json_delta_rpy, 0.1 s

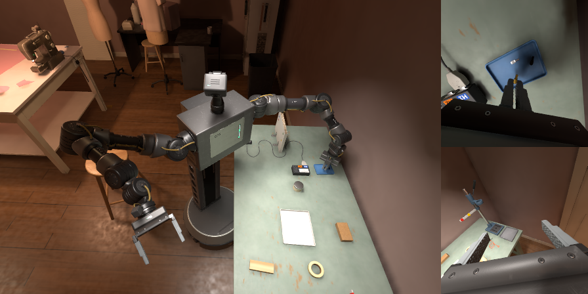R 441 -505 511, 93 -6 -37, -8 -100 -3, 110. L 451 596 46, 1 -4 -100, 97 24 0, 7. Base. Camera 728 -505 1247, -53 41 -74, 61 79 0

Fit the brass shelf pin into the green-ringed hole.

{"left": {"grip": 0.00}}
